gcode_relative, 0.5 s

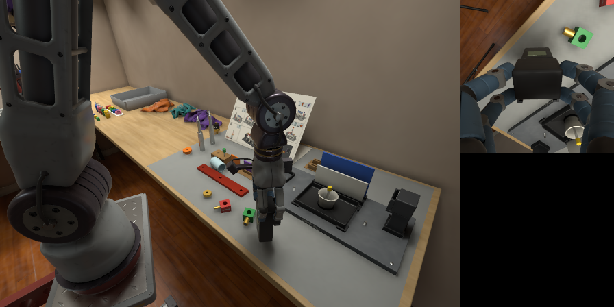R 695 -74 905, 0 0 -100, 34 94 0, 51, tips 18 -33 146, 18 34 146, -18 34 146, -18 -34 146. Base. Camera 490 -401 1291, 30 80 -52, 92 -38 -6

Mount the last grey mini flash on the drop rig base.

G91 G1 X95.3 Y91.5 Z24.0 A0.5 B-0.2 C-21.5 S36.4
